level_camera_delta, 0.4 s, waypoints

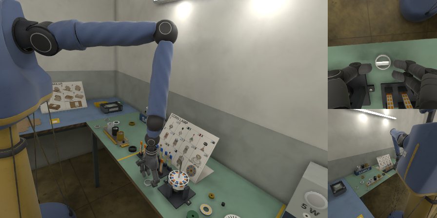R -12 701 715, 1 100 0, -53 1 85, 48, tips 0 -36 159, 15 34 160, -15 34 160. Base. Camera 730, 4 36 93, 100 -10 0

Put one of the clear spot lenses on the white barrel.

R497526498500500500501t500500500i500500500m500500500 B500500500
